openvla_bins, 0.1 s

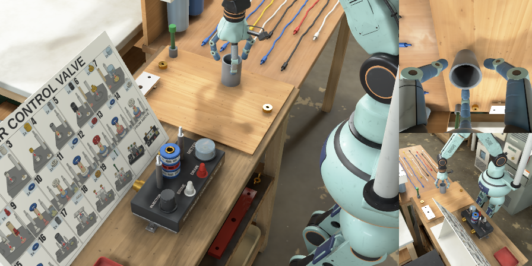R 95 -212 1603, 0 71 71, -84 38 -39, 75, tips 0 -45 147, 40 23 147, -39 23 147. Base. Camera 1067, 1 -71 -71

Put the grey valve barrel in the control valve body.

128 132 132 128 128 128 119 128 129 128 127 127 128 130 126 128 128 128 128
